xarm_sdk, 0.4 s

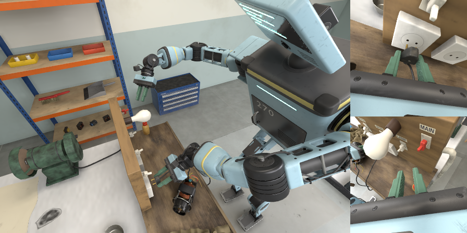R 565 -437 265, 53 51 -67, 70 -72 0, 20. L 616 -70 70, 83 -8 -56, 1 -99 16, 34. Camera 689 320 780, -29 -70 -66, -91 41 -3
right.set_servo_cartesian([565.5, -436.6, 264.6, 179.7, -47.8, 44.5])
right.set_gripper_position(154)
left.set_servo_cartesian([615.5, -69.5, 69.8, 164.4, -54.6, 13.2])
left.set_gripper_position(265)

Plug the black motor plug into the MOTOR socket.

right.set_servo_cartesian([565.5, -436.6, 264.2, 179.7, -47.8, 44.5])
left.set_servo_cartesian([628.2, -68.6, 71.6, 164.4, -54.8, 13.2])
left.set_gripper_position(0)
